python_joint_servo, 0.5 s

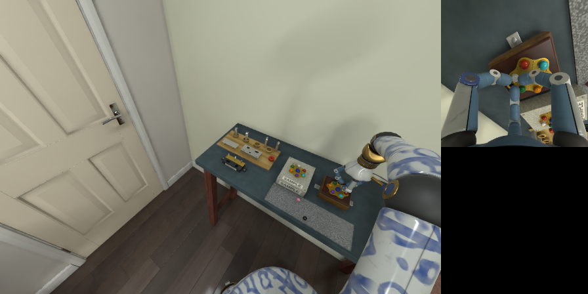R joints -1 45 0 67 1 69 -122, 637 7 54, -1 1 -100, -54 84 1, 13, tips 0 -14 132, 13 8 132, -13 8 132. Torso joints 518. Base. Camera 6 202 647, 58 44 -69, 61 -79 0
arm.servo_j([-0.012, 0.785, -0.005, 1.161, 0.011, 1.200, -2.138])
arm.gripper.move(0.013)
arm.move_thumb(0.000, -0.014, 0.132)
arm.move_index(0.013, 0.008, 0.132)
arm.move_middle(-0.013, 0.008, 0.132)
torso.move(0.518)
base.move(0.000, 0.000, 0.000)

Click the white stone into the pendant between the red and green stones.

arm.servo_j([-0.027, 0.684, -0.032, 1.089, 0.027, 1.374, -2.145])
arm.gripper.move(0.040)
arm.move_thumb(0.000, -0.028, 0.133)
arm.move_index(0.024, 0.014, 0.132)
arm.move_middle(-0.024, 0.014, 0.132)
